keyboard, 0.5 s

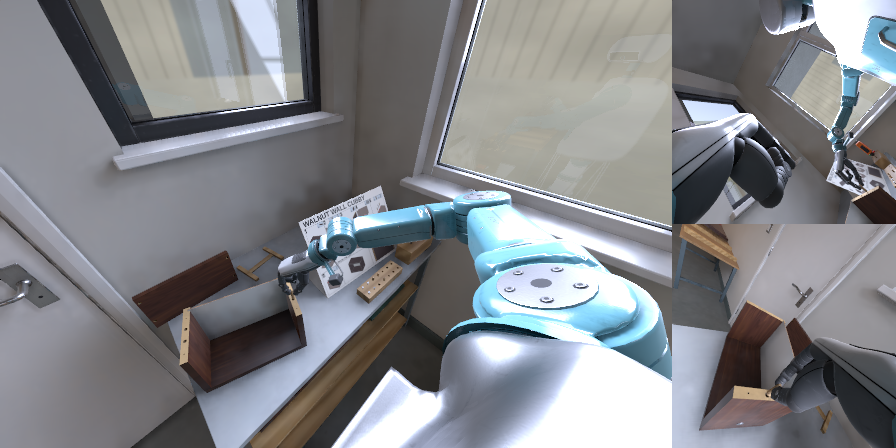R -115 503 376, -12 99 -4, -99 -11 10, 0, tips 15 41 123, 17 58 125, 7 44 66. L -339 299 29, 39 51 76, -36 85 -39, 0, tips 21 -44 80, 17 -48 124, 6 -44 74. Base. Head -44 37. Camera 1491, 0 59 80, 100 0 0

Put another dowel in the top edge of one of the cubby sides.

R> f6
